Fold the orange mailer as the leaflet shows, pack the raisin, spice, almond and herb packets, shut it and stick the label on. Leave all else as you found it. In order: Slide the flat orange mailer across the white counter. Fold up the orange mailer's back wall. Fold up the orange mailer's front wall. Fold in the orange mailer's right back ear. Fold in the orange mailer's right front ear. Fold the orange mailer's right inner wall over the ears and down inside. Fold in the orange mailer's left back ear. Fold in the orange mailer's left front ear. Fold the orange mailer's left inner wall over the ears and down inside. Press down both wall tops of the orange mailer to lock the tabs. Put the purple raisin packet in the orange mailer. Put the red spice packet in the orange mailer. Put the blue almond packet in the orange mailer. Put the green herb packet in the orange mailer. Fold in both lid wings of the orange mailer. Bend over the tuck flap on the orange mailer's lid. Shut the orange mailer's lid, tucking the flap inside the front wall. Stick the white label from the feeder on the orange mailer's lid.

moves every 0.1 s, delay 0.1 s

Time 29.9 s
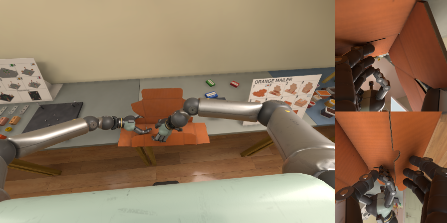C555 R486665326451586513504517402044t500468645i523540647m500529647r477529646e595591310 L470669342584547526490467594061t500540645i523463647m500462647r477462647e376590269 E495554

Rt500498500m500503500r500503500
R502500501503500502500t500495500i500479497m500506500r500506500
R502493495505499503500t500491500i500483497m500509500r500509500 Li500479500
R502490490507499504500t500489500i500489498m500511500r500511500 Lt500497501
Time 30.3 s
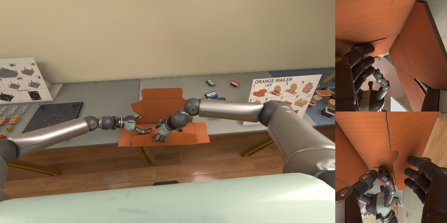C555 R486664325450586514503518402050t500466645i523534646m500533647r477533646e596591310 L470669342585547526490468594061t500540645i523463647m500462647r477462647e376590269 E495554

R501491487507499505500t500488500i500500499m500511500r500512500
R501493486507499504500t500488500i500509501m500512500r500512500
R501493486507499503500t500488500i500516502m500512500r500512500
R501492487508499502500t500490500i500518501m500509500r500509500
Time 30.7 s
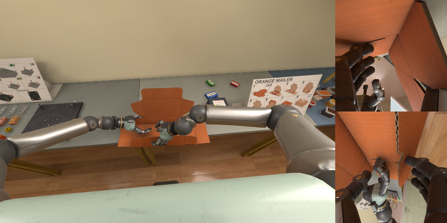C555 R487660319445581521503528404077t500453645i523535646m500547647r477547647e601592305 L470669341584547526489468594060t500539645i523462646m500462647r477462647e376590268 E495554

R501489488508499501500i500517501
R517484495503500501500i500514500
R540478505496500501500i500507500
R555481511492500498500i500501499
